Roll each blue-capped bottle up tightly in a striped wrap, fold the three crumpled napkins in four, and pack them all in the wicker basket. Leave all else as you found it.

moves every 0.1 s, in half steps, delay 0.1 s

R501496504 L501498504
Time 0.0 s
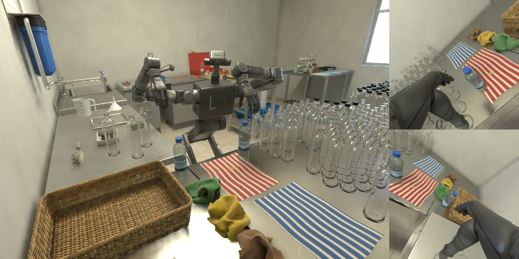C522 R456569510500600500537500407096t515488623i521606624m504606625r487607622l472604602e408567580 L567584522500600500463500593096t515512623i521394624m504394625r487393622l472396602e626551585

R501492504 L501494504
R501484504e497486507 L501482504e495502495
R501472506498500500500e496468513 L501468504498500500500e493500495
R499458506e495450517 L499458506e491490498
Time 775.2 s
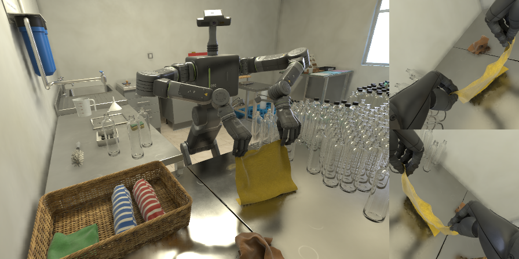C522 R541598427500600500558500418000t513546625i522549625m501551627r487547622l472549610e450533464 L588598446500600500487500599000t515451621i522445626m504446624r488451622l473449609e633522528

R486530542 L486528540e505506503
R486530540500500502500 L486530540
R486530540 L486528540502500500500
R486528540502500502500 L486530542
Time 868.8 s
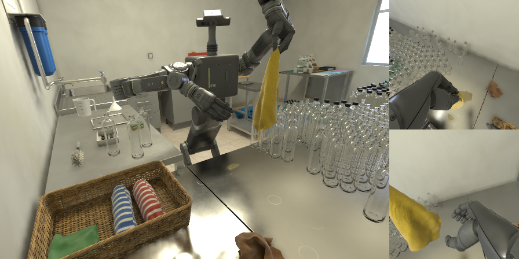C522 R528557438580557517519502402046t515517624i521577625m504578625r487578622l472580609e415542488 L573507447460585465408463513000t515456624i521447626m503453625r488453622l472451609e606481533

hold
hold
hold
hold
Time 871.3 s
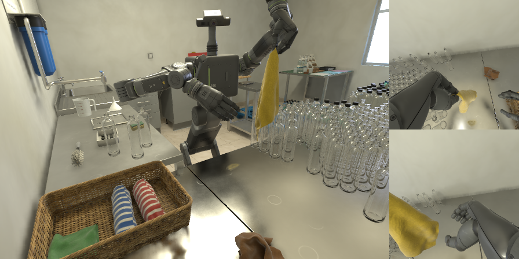C522 R532554430574562527533503406045t515517624i521576625m504577625r487577622l473579609e422543481 L573507449461592495425472560000t515455624i521448626m503453625r488453622l472451609e609483532

R511490492498490502500m500499500r500499500 L502496510501536494500
R511492492498490502500i500499500 L500498510499536494500
R511492492498490502500l500499500 L500498510498536492500
R509494494498488502500t501505500i500498500m500499500 L498498511496536493500
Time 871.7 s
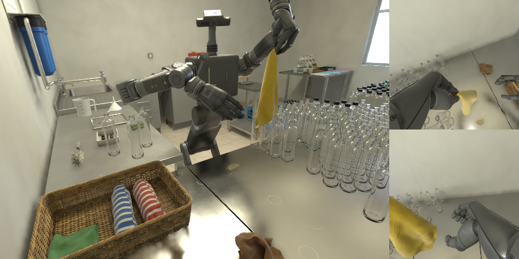C522 R534553428571563532540502408044t515517624i521576625m504576625r487576622l473578609e426543478 L573507450466594505441475577000t515455624i521448626m503452625r488453622l472451609e611485532

R509492496498488502500t500501500i500499500 L498496511496538493500
R509494496498488502500t500504500i500498500m500499500 L500498512495536495500e518504507
R510492498498488502500t500499500i500500501r500499500 L501498514493536495500
R508494500500488500500i500501500 L501498514491536494500
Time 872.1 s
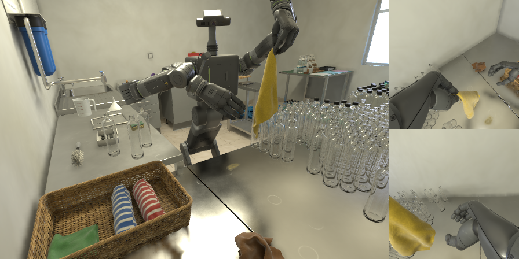C522 R535552427567564537547502412039t515520624i521574625m504575625r487576622l473578609e430544475 L573507452473596510462480590000t514455623i521448626m503452625r488453622l472451609e614486533

R508494500500488500500i500501500l500499500 L501498514491536494500
R508496498498488500500i500500499 L499498515491536496500
R510496500498488500500t500501500i500499500 L499498515491536496500
R510496500498488500500m500499500 L499500515491534496500
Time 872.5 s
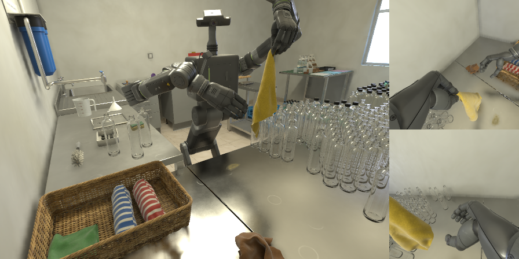C522 R537552426563565543555502416041t515519624i521575625m504575625r487575622l473577609e434545473 L573507454479597510485487598000t514455623i521448626m503452626r488453622l472451609e619488535

R509496502500488500500t500501500i500501500m500500501r500499500 L499500515491536496500
R509494502500488500500i500499500m500499500 L499500516491536496500
R509496502500488500500l500499500 L499498516491536496500e516508507
R511496502498490498500 L497498517491536496500e516510507
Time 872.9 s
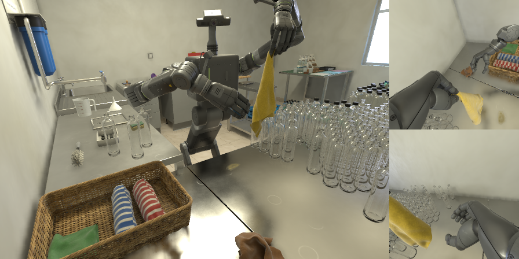C522 R538551426559565548562502421039t515520624i521574625m504574626r487574622l473577609e437545471 L573507457485599508509493599000t514454623i521448626m503451626r488453622l472451609e624492536

R509496502498490498500 L499498516491536496500
R511496504500488498500 L499500516491534498500
R511496502500486500500r500499500 L499500516491536498500
R511496502500486500500t500501500m500499500 L499500516493536497500
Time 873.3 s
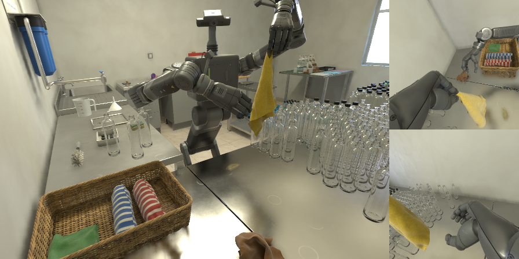C522 R540551426556564552568500426039t515520624i521573625m504574625r487574622l473576609e441546469 L572508459489599505533499594000t514454623i521448626m503451626r488453622l472451609e627494537

R509496504500488500500t500501500m501500500l500499500 L499500516493536497500
R509498504500488498500t500505500i500497500m500499500 L497500517493536497500
R511498504500488498500t500501500i500499500 L495500517492536500500
R511498506500488500500 L495498517492538502500
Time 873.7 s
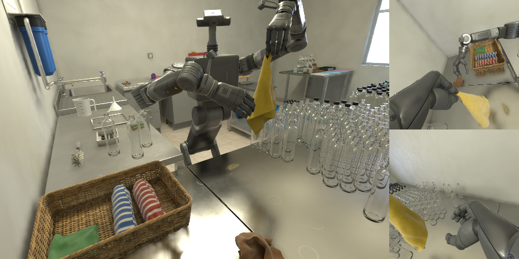C522 R542551426552564557574500433035t515523624i521572625m504573625r487573622l473575609e445547467 L572508462492600503556502583000t514454623i521448626m503451626r488453622l472451609e629498536

R511498506500486500500 L497500517494538501500
R509496506500486500500 L499500515494536501500e500514492
R509496506500488500500 L497500515494536501500
R507496507500490500500 L497500515493536504500
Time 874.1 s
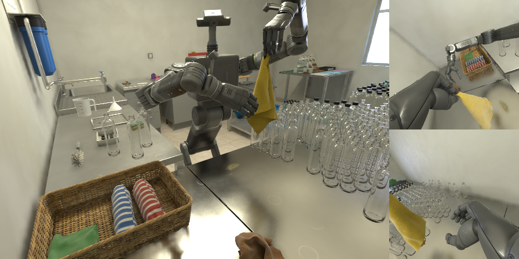C522 R543551427546564562580500440036t515522624i521572625m504573625r487573622l473575609e450547465 L571508464492600500575506566000t514454623i521448626m503450626r488453622l472451609e630502534

R508498509500488500500 L495500515493536504500
R508498509500488500500 L497500515493536504500
R510498508500490498500r500499500l500499500 L499498515495536503500
R508498509500490500500 L499500515495536505500
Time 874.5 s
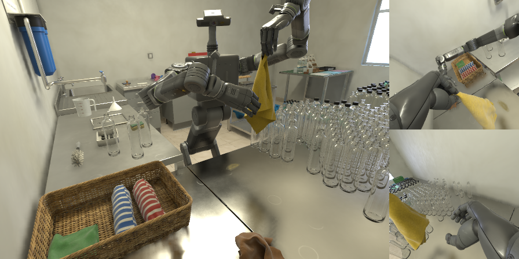C522 R545551428541564565585500447036t515522624i521572625m504573625r487573622l473575609e454547464 L570509466489599497589511544000t513454623i521448626m502450626r488453622l472451609e630506532

R508498509500490500500 L499500515493536506500
R508496511502488500500 L498500513493536506500
R508498511502490500500 L499500515493536506500e489508488
R508498511502490500500 L499500515493536507500
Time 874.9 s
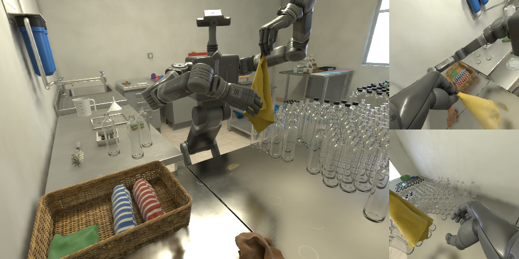C522 R546551429537563569588500453036t515522624i521572625m504573625r487572622l473574609e457547463 L570509468485599496597516520000t513454623i521448626m502450626r488453622l472451609e628509529

R508498511500490500500t500501500i500499500 L499500515493536507500
R508496511500490500500m500499500 L498500513495536507500
R508496511500490500500 L496500513495536505500
R506498511502490500500 L498500511495534505500
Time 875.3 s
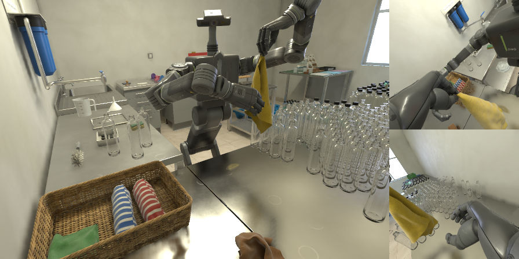C522 R547551431532562571591500459035t515522624i521571625m504572625r487572622l473574609e461546462 L569509470479598496598521495000t513454623i521448626m502450627r488453622l472451609e625511526

R504498511502492500500 L498498511495530505500
R504498509500494500500 L500498510497524505500
R504496507500496500500 L500498508499518504500
R503498505
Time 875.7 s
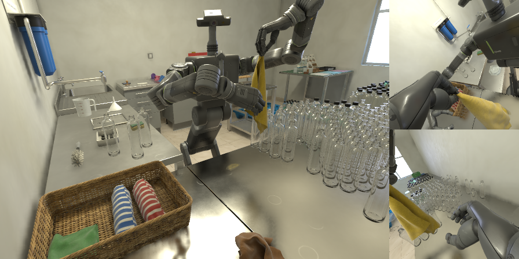C522 R548551432528562573593500464034t515522624i521571625m504572625r487572622l473574609e464546461 L568509472475597498594524476000t513454623i521448626m502450627r488453622l472451609e621512523

R503498505500498500500 L501500506
R501498504
hold
hold
